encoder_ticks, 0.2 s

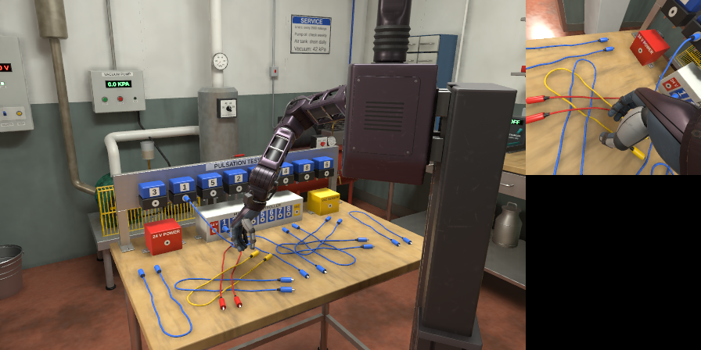R joints 76 38 -124 109 -140 49 -69, 400 -88 912, -33 25 -91, 92 -14 -37, 28, tips 13 19 104, 18 60 105, 3 60 105, -10 60 102, -23 62 92. Torso joints 833. Base. Camera -7 801 1414, 36 -89 -28, -93 -37 0
2917,2475,638,3291,459,2609,1265,28,13,19,104,18,60,105,3,60,105,-10,60,102,-23,62,92,833,0,0,2048

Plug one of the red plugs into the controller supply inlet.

2918,2474,637,3277,469,2597,1255,29,13,19,104,18,60,105,3,61,105,-10,60,102,-23,62,92,833,-37,29,1994
